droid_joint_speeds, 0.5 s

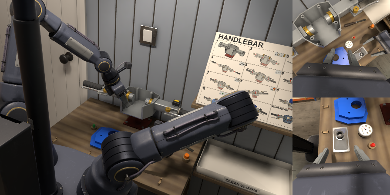R joints 49 48 33 117 -15 29 -100, 375 -170 53, 0 62 -79, 100 0 0, 84. L joints -24 30 3 111 -31 23 9, 469 -3 217, 36 -30 -88, -65 -76 0, 43. Torso joints 560. Base. Camera -473 -458 850, 81 31 -50, 40 -91 9

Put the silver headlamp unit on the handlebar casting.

[-0.05, 0.12, -0.08, -0.02, -0.05, -0.11, 0.01, 0.23, 0.00, 0.00, 0.00, 0.00, 0.00, 0.00, 0.00, 0.61, 0.000, 0.000, 0.000, 0.000]
